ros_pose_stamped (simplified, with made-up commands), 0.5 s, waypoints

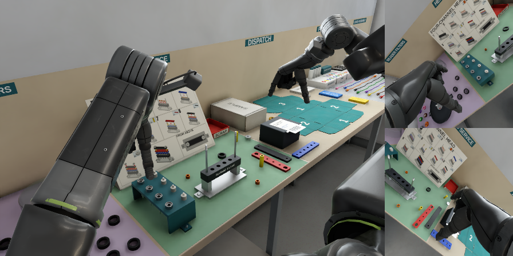R 442 -269 1098, 0 0 -100, 98 18 0, 72, tips 15 -12 123, 15 105 124, 6 44 75, -10 40 66, -21 39 60. L 441 270 1098, 0 0 -100, -99 17 0, 71, tips 15 12 123, 15 -103 125, 6 -44 74, -10 -40 66, -22 -39 60. Base. Camera -2 487 1390, 70 -57 -43, -65 -76 -4
right_pose: {position: {x: 0.4421, y: -0.2691, z: 1.0983}, orientation: {x: 0.641, y: 0.768, z: 0.000, w: 0.000}}
right_gripper: {position: 0.0718}
right_thumb: {thumb_x: 0.0151, thumb_y: -0.0123, thumb_z: 0.1230}
right_index: {index_x: 0.0151, index_y: 0.1054, index_z: 0.1237}
right_middle: {middle_x: 0.0062, middle_y: 0.0436, middle_z: 0.0746}
right_ring: {ring_x: -0.0100, ring_y: 0.0398, ring_z: 0.0664}
right_little: {little_x: -0.0215, little_y: 0.0389, little_z: 0.0596}
left_pose: {position: {x: 0.4409, y: 0.2698, z: 1.0982}, orientation: {x: 0.645, y: -0.764, z: 0.001, w: 0.000}}
left_gripper: {position: 0.0707}
left_thumb: {thumb_x: 0.0151, thumb_y: 0.0123, thumb_z: 0.1230}
left_index: {index_x: 0.0153, index_y: -0.1028, index_z: 0.1247}
left_middle: {middle_x: 0.0060, middle_y: -0.0440, middle_z: 0.0743}
left_ring: {ring_x: -0.0097, ring_y: -0.0397, ring_z: 0.0660}
left_little: {little_x: -0.0216, little_y: -0.0387, little_z: 0.0596}
base: {forward: 0.0000, left: 0.0000, turn_left: 0.000}

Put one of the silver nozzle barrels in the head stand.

right_pose: {position: {x: 0.4421, y: -0.2691, z: 1.0983}, orientation: {x: 0.642, y: 0.766, z: 0.000, w: 0.004}}
right_gripper: {position: 0.0719}
right_thumb: {thumb_x: 0.0149, thumb_y: -0.0120, thumb_z: 0.1231}
right_index: {index_x: 0.0154, index_y: 0.1056, index_z: 0.1242}
right_middle: {middle_x: 0.0063, middle_y: 0.0434, middle_z: 0.0749}
right_ring: {ring_x: -0.0101, ring_y: 0.0399, ring_z: 0.0663}
right_little: {little_x: -0.0209, little_y: 0.0389, little_z: 0.0600}
left_pose: {position: {x: 0.5072, y: 0.2397, z: 1.0482}, orientation: {x: 0.597, y: -0.802, z: 0.006, w: 0.014}}
left_gripper: {position: 0.0437}
left_thumb: {thumb_x: 0.0153, thumb_y: -0.0076, thumb_z: 0.1177}
left_index: {index_x: 0.0154, index_y: -0.0843, index_z: 0.1165}
left_middle: {middle_x: 0.0060, middle_y: -0.0440, middle_z: 0.0742}
left_ring: {ring_x: -0.0098, ring_y: -0.0398, ring_z: 0.0658}
left_little: {little_x: -0.0215, little_y: -0.0387, little_z: 0.0596}
base: {forward: -0.0001, left: -0.0003, turn_left: 0.000}
